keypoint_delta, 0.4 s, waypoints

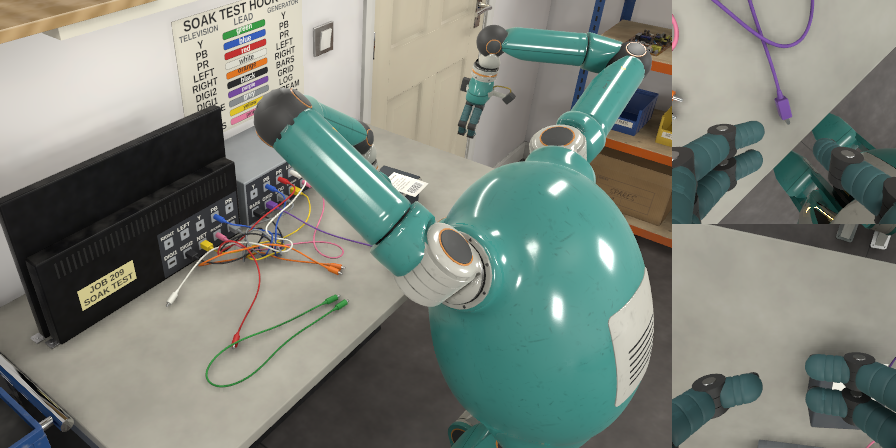R 335 734 1448, -9 99 5, -43 1 -90, 26, tips 0 -22 130, 12 21 131, -12 21 130. L 108 822 1148, 29 96 0, 95 -29 9, 35, tips 0 29 146, 12 -22 147, -12 -23 147. Base. Camera 1785, 0 57 82, 100 -1 0

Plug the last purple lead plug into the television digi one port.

R500499500501501504497501496t500500500i500500500m500500500 L511538487486501528519495510t500489498i500506499m500507499 B500500500
